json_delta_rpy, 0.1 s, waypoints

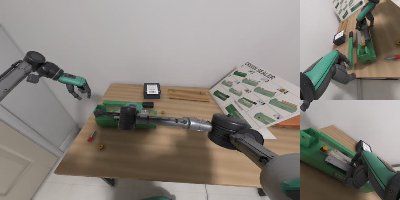R 501 16 75, 21 6 -98, 96 -22 19, 13, tips 17 27 107, 17 65 108, 7 45 63, -10 42 56, -22 42 51. L 616 253 143, 0 0 -100, -20 98 0, 14, tips 15 -26 124, 15 -67 126, 6 -44 75, -10 -40 66, -21 -39 60. Base. Head -10 33. Camera 149 -15 490, 74 -15 -66, -17 -98 2

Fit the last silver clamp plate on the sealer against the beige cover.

{"right": {"position": {"x": -0.3, "y": 0.7, "z": -4.4}, "rotation": {"roll": 0.7, "pitch": -0.3, "yaw": 0.0}, "grip": 0.00, "thumb": {"thumb_x": -0.1, "thumb_y": 3.4, "thumb_z": -2.6}, "index": {"index_x": 0.9, "index_y": -5.8, "index_z": -2.1}, "middle": {"middle_x": 0.0, "middle_y": -0.8, "middle_z": 0.5}, "ring": {"ring_x": 0.4, "ring_y": -1.2, "ring_z": 0.9}, "little": {"little_x": 0.4, "little_y": 0.0, "little_z": -0.1}}, "left": {"position": {"x": -0.1, "y": 0.1, "z": -0.1}, "rotation": {"roll": 0.1, "pitch": -0.1, "yaw": -0.1}, "thumb": {"thumb_x": 0.1, "thumb_y": 0.1, "thumb_z": 0.0}, "index": {"index_x": -0.1, "index_y": -0.3, "index_z": 0.0}, "middle": {"middle_x": -0.1, "middle_y": 0.0, "middle_z": -0.1}, "ring": {"ring_x": 0.0, "ring_y": 0.0, "ring_z": 0.6}, "little": {"little_x": 0.7, "little_y": 0.0, "little_z": 0.1}}, "base": {"forward": 0.3, "left": 0.0, "turn_left": 0.0}, "head": {"pan": 0.6, "tilt": 0.0}}
